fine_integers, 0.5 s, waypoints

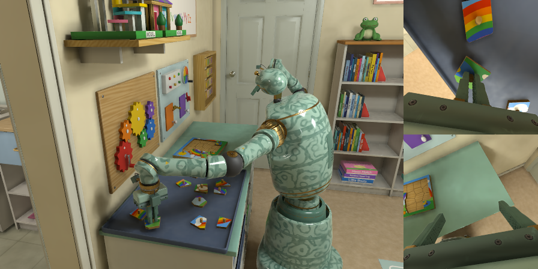R 391 -397 298, 56 0 -83, 1 -100 0, 110. L 443 725 46, -1 1 -100, -49 -87 0, 9. Base. Camera -98 1433 686, 41 -85 -34, -90 -43 -1
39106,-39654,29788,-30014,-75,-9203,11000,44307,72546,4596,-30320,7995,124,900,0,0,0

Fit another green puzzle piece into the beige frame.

39111,-39682,29774,-30010,-76,-9200,11000,45320,62528,8239,-28719,12658,36,0,-1,2,2
